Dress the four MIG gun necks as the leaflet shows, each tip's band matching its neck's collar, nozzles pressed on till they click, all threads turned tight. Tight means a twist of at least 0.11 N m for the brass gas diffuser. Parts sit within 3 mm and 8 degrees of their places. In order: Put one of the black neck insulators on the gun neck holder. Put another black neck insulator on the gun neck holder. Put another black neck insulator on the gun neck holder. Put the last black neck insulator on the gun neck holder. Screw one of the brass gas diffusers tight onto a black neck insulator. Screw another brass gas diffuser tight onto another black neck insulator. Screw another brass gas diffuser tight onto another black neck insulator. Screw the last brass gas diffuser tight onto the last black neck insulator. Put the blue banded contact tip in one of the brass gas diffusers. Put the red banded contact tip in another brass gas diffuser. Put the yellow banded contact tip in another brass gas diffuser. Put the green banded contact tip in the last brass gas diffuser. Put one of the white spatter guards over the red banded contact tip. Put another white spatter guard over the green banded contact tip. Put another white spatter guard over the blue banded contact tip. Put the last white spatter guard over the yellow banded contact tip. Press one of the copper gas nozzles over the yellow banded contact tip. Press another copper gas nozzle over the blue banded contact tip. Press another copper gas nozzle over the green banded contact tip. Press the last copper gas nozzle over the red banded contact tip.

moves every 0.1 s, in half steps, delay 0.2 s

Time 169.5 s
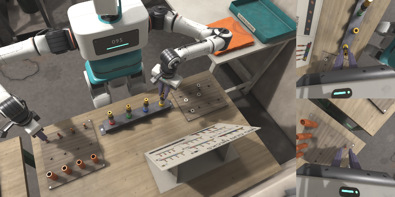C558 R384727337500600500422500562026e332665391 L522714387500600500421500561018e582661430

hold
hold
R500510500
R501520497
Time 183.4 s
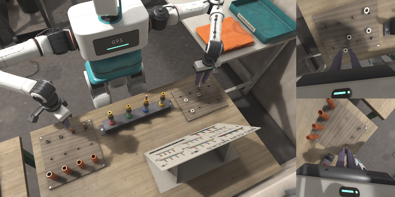C558 R415714347499600500421500562009e345651372 L576735423500600500404500470030e586664497

R591456526e577446462
R591456526
R589456525
R583460523
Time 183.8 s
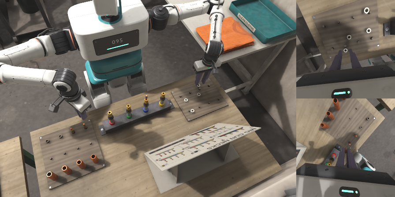C558 R435704353499600500421500562009e361638362 L576735423500600500404500470030e586664497

R578466521
R563478517
R548488513
R528502507
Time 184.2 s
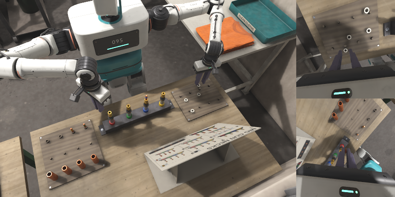C558 R453695358499600500421500562009e379628358 L576735423500600500404500470030e586664497

R512510503
R502510499
hold
hold
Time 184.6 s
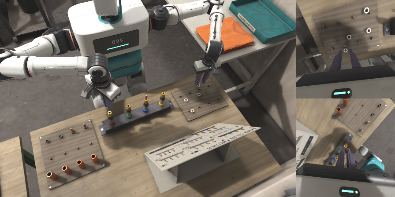C558 R461695360500600500421500562009e386627356 L576735423500600500404500470030e586664497

R500502500
hold
R500500500
hold
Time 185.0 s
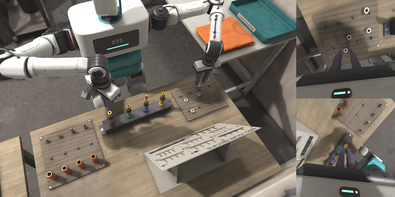C558 R461696360500600500421500562009e385627356 L576735423500600500404500470030e586664497

hold
R497510499
R497522499
R497530499
R497530499
